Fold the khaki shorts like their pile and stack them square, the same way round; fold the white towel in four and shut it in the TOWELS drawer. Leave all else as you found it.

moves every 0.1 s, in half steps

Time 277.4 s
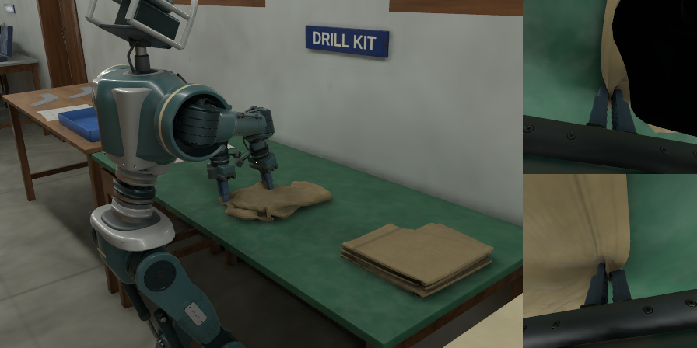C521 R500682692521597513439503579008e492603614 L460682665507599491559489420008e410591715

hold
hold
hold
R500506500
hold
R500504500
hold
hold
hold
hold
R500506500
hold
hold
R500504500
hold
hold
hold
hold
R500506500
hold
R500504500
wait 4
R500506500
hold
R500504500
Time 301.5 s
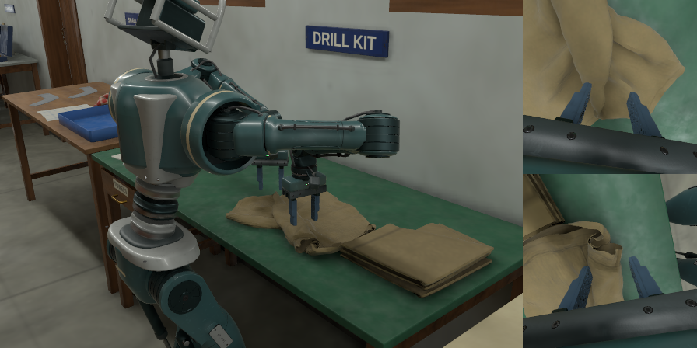C521 R522661575500600500410500456054e555583511 L500662638500600500401500513052e448577682

R497504503500506500500 L495502513500476500500
R497506503500508500500 L492504514500470500500
R499508502500508500500 L491504516500468500500
R499508502500508500500 L491504516500466500500e486496507
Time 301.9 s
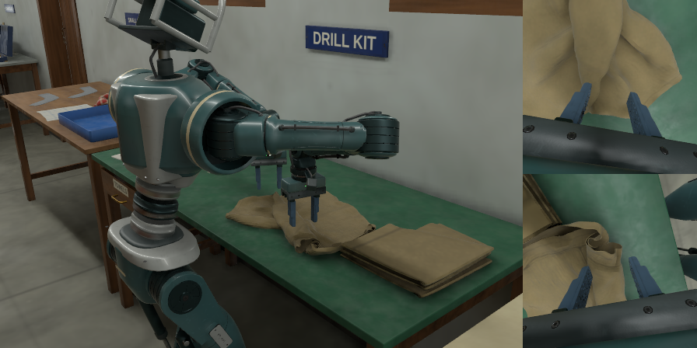C521 R522662575500600500408500462054e555584512 L498663642500600500401500489052e445578683

R497508503500508500500 L491504516500466500500
R497506503500508500500 L493502517500468500500
R498506504500510500500 L491504516500468500500
R498506504501510498500 L491504516500466500500
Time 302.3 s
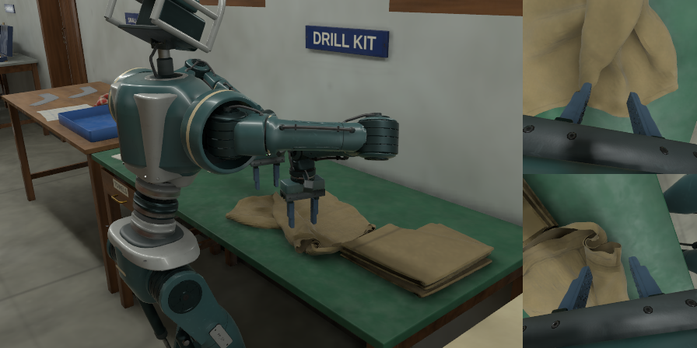C521 R521664576500600500405500468054e555585513 L496663645500600500407500464052e442578685

R498508504501508498500 L491504516500466500500
R497508503500508500497 L491504516500466500500
R497506503500508500500 L491504516502468501500
R499506502500508500500 L493502517502468501500
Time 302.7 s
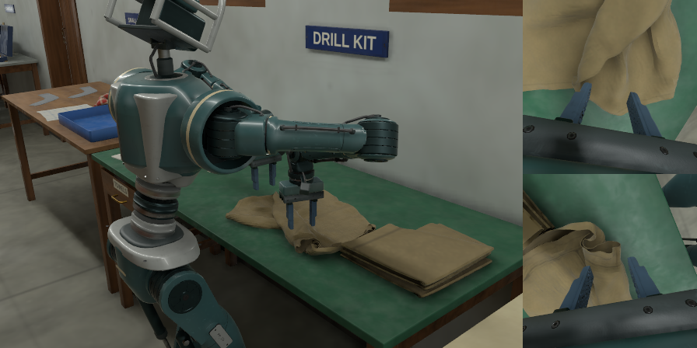C521 R520665577500600500403500474051e555587515 L494664648500600500419500442052e438579686

R499506502500508500500 L493502517500466500500e484496506
R497506503500508500500 L493504517500466500500e484496506
R497506503500508500500e501498509 L491504516500468500500e488498503
R498508504500508500500 L491504516500468500500
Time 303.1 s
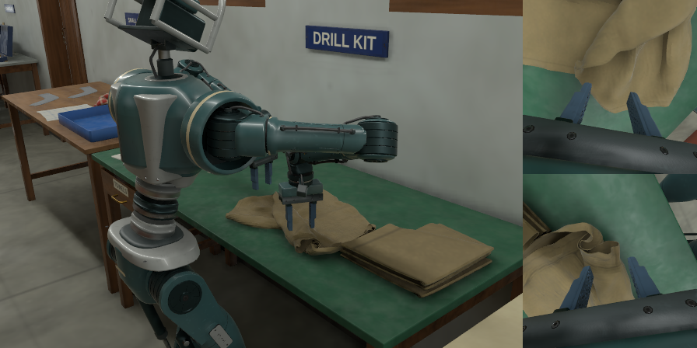C521 R520667577500600500402500480051e555587516 L492665652500600500436500423052e435578687

R498506504500508500500 L493502517500466500500
R497506501500508500500 L492502518500466500500
R499508502500508500500 L491504516500468500500
R498508504500508500500 L491504516500468500500
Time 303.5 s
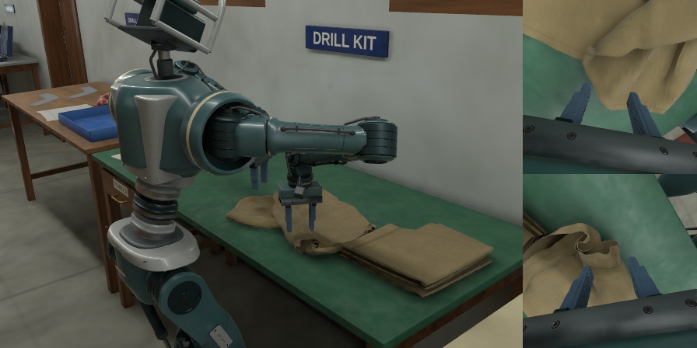C521 R520668578500600500401500486051e555588517 L490666655500600500457500410052e432579688

R497506503500508500500 L491504516500466500500
R497506503500510500500 L493504517502466501500
R499508502500510500500 L493502517502468501500
R499508502500508500500 L491502516500468500500
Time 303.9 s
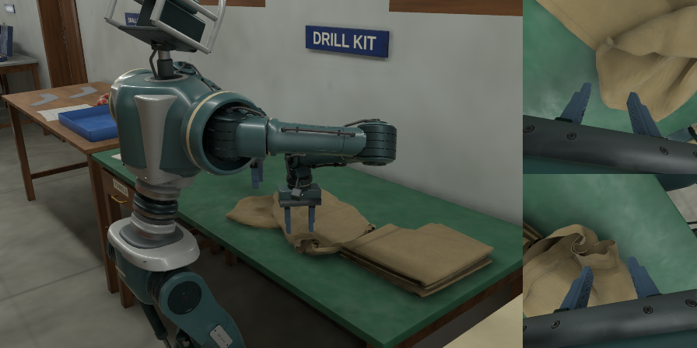C521 R519670578500600500400500493051e555590518 L489666659500600500478500402052e429580689

R497504501500506500500 L493502512500474500500
R497502501500504500500 L496502509500482500500
R499502502 L498502506500490500500e500492500
Le500494500
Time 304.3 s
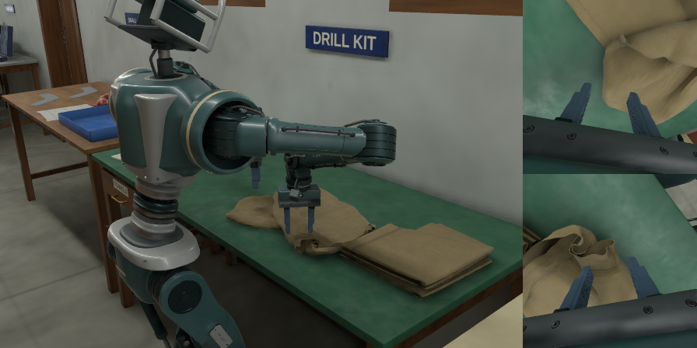C521 R519670579500600500400500496051e555590518 L487667661500600500493500400052e427580689

hold
hold
hold
hold
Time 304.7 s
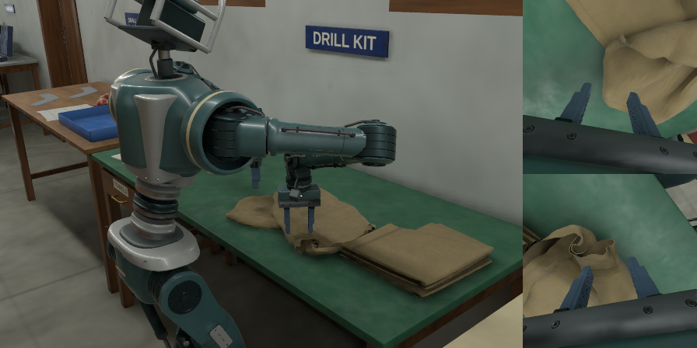C521 R519670579500600500400500496051e555590518 L487667661500600500493500400052e427580689

R500500500501500498500 L504500500500506500497
R501502498500500496500 L507500499500512500500
R499502497501498494500 L512500498500516500500
R498502499501498494500 L514500497500522500500
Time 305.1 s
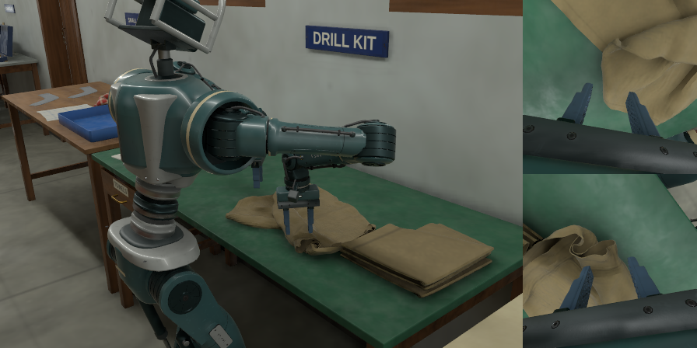C521 R519671579503600500400504495051e555590519 L489667661500600500483500401049e428580689

R500502500501498494500 L516500498500524500500
R501502498501498492500 L516500498500524500500
R501502498501498492500 L516498498500524500500
R498500499499498493500 L515498500500526500500
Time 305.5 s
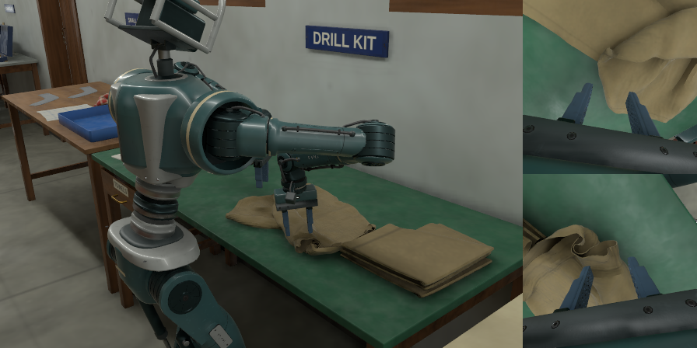C521 R519671578508600501401508494051e555591520 L492667660500600500468500405049e432580688

R498500499499498493500 L516500498500526500500
R500502500501496492500 L516502498500524500497
R501502498501496492500 L516500498500524500497e512494497
R501502498501498494500 L516500498500524500500e512494497
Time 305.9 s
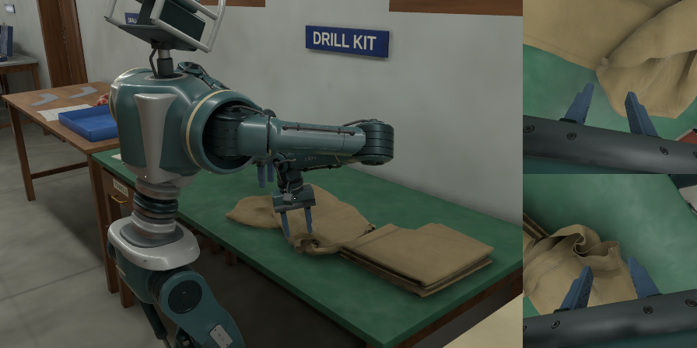C521 R519671578515599501401515492051e555591523 L496666660500600500448500415046e435580687

R498502499501498494500 L515500500500524500500e516498494
R498502499501498492500 L516500498500524500500
R500500500501498492500 L516498498500524500500
R500500500501498494500 L518498499501524498500
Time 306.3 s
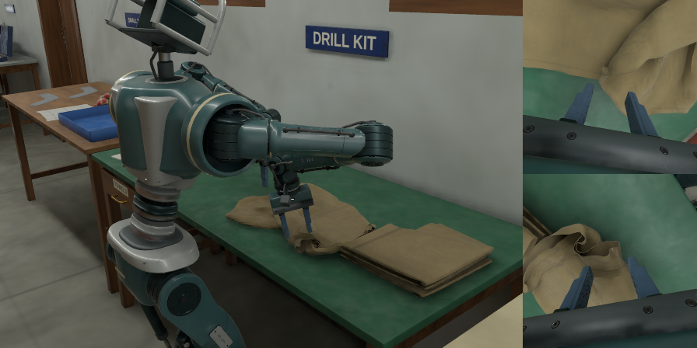C521 R519671578520598503403520490051e555592524 L500666660500600500433500425046e438580686

R499512497 L513512499500524500500
R501522498e497506507 L513522499500524500500
R502530501 L511534500500520500500
R500534500 L506544501500514500500
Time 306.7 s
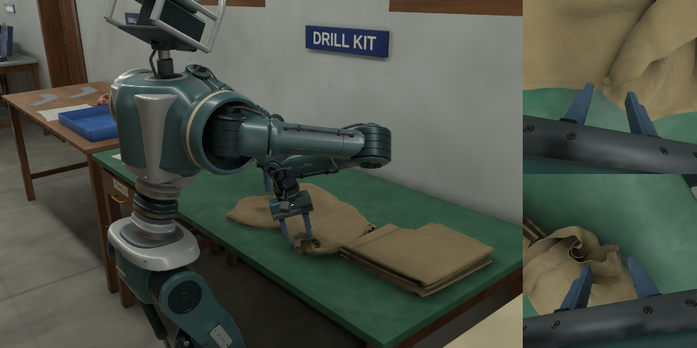C521 R519677578521598502403521490051e555594526 L502672660500600500422500437046e441582685

R498532499 L503544499
R500526500 L503536499
R500514500 L500522500
R500504500
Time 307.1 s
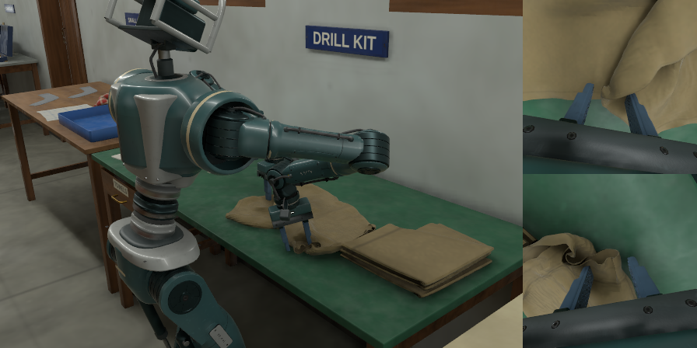C521 R519681578521598502403521490051e554597526 L503679660500600500421500438046e443587684

hold
hold
R500500500500500500491 L500498500500500500492
hold
L500500500
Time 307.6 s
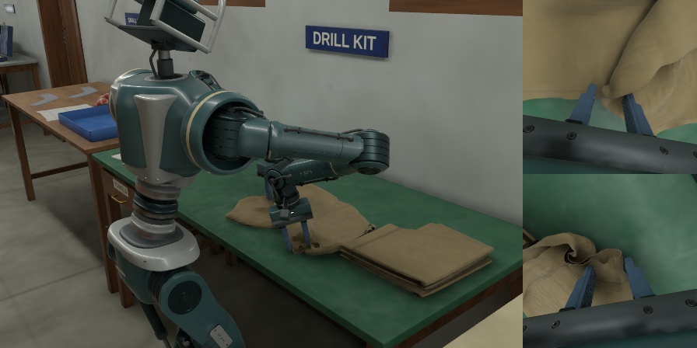C521 R518681578521598502403521490042e554597526 L502678660500600500421500438038e443587684

hold
R500502500500500500490 L500500500500500500493
R500502500500500500490
hold
R500500500
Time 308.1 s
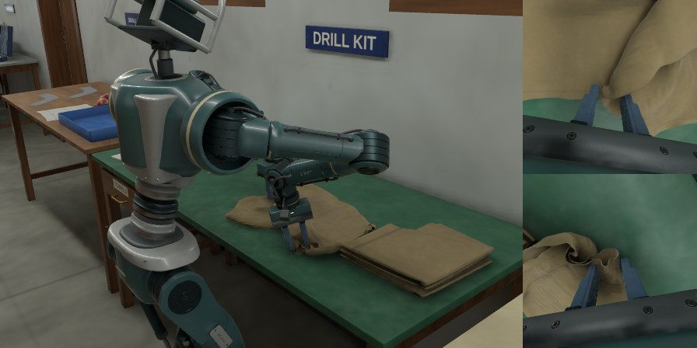C521 R519681578521598502403521490032e554597526 L502678660500600500421500438031e443587684

R500500500500500500490 L500500500500500500492
R500500500500500500490
hold
R500500500500500500503
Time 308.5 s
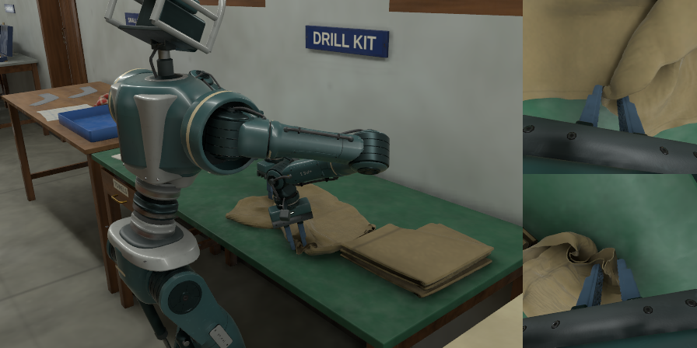C521 R519681578521598502403521490022e554597526 L502678660500600500421500438023e443587684

R500500500500500500493 L500500500500500500492
R500500500500500500490
hold
hold
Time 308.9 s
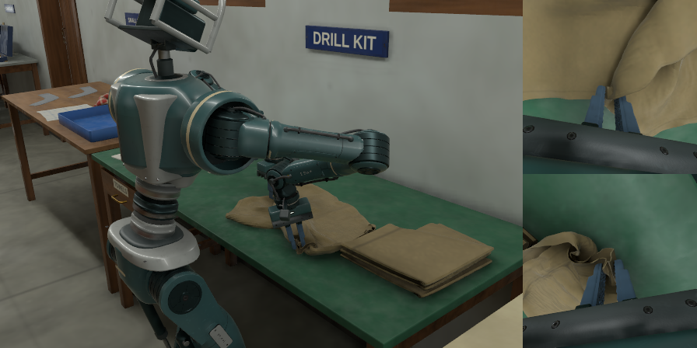C521 R518681578521598502403521490015e554597527 L502678660500600500421500438015e443587684

R500500500500500500492 L500500500500500500492
R500500500500500500492 L500500500500500500492
hold
L500500500500500500504
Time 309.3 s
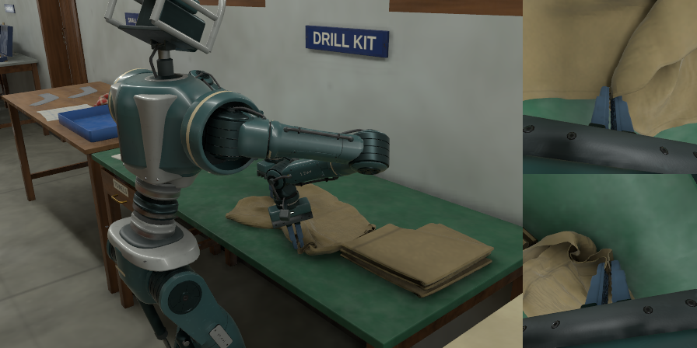C521 R518681578521598502403521490007e554597527 L502678660500600500421500438005e443587684

L500500500500500500495
hold
hold
hold
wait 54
